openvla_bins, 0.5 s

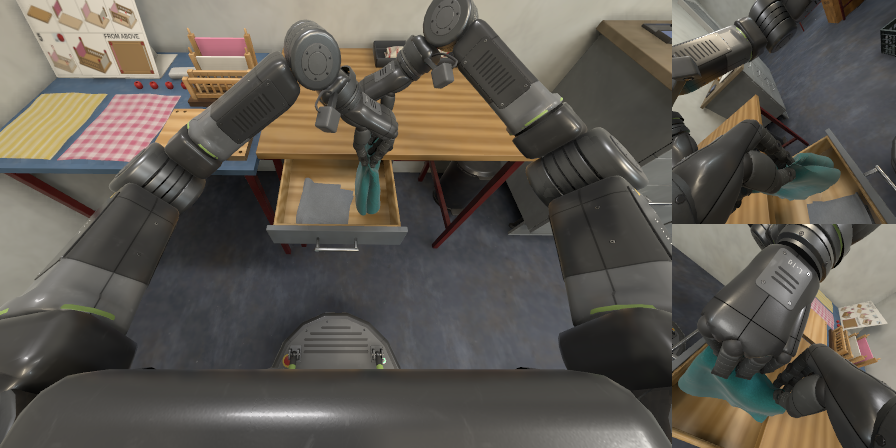R 78 -222 526, 0 46 89, -100 -4 2, 0, tips 15 37 124, 23 50 126, 4 49 125, -13 47 122, -28 49 110. L 76 -135 476, 3 46 89, -100 5 1, 0, tips 14 -34 125, 22 -48 125, 4 -50 126, -13 -47 121, -28 -48 109. Base. Head 0 54. Camera 1288, 0 -49 -87

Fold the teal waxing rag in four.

128 95 99 128 127 129 0 128 128 128 128 128 128 128 128 128 128 128 128 128 128 128 129 95 100 128 127 129 0 128 128 128 128 128 128 128 128 128 128 128 128 128 128 128 128 128 128 128 128
